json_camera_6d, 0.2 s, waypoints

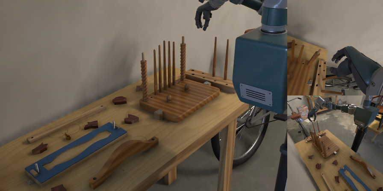R 285 -335 1569, 0 84 54, -47 -48 74, 20, tips 15 29 124, 24 65 125, 6 65 125, -10 41 66, -22 39 59. Base. Camera 1558, -5 -89 -46
{"arm": {"position": [0.285, -0.335, 1.569], "rotation": [-0.885, 0.249, -0.394, -0.466, -0.482, 0.742], "gripper": 0.020, "thumb": [0.015, 0.029, 0.124], "index": [0.024, 0.065, 0.125], "middle": [0.006, 0.065, 0.125], "ring": [-0.010, 0.041, 0.066], "little": [-0.022, 0.039, 0.059]}, "base": [0.000, 0.000, 0.000]}

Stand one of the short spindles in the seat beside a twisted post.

{"arm": {"position": [0.331, -0.344, 1.596], "rotation": [-0.900, 0.235, -0.366, -0.435, -0.489, 0.756], "gripper": 0.021, "thumb": [0.015, 0.030, 0.125], "index": [0.024, 0.064, 0.126], "middle": [0.006, 0.066, 0.125], "ring": [-0.010, 0.040, 0.065], "little": [-0.022, 0.040, 0.059]}, "base": [0.000, 0.000, 0.000]}
